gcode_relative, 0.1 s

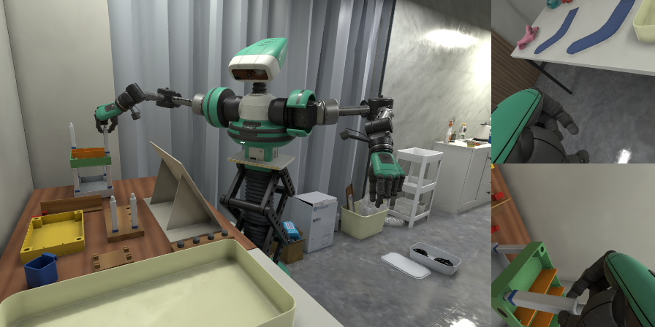R 439 -516 308, -27 -58 -77, 90 -44 1, 6, tips 16 32 124, 16 60 126, 7 45 63, -10 43 56, -22 42 50. L 341 534 206, 0 -1 -100, -91 -40 0, 11, tips 15 -28 124, 16 -65 125, 6 -43 74, -10 -41 66, -21 -39 60. Base. Camera 1141 546 479, -85 -46 -25, -49 87 4

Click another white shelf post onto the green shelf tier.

T1 G91 G1 X0.4 Y0.1 Z-2.8 A0.0 B0.0 C0.0 S0.0
T2 G91 G1 X0.0 Y0.0 Z0.0 A0.0 B0.0 C0.0 S11.7
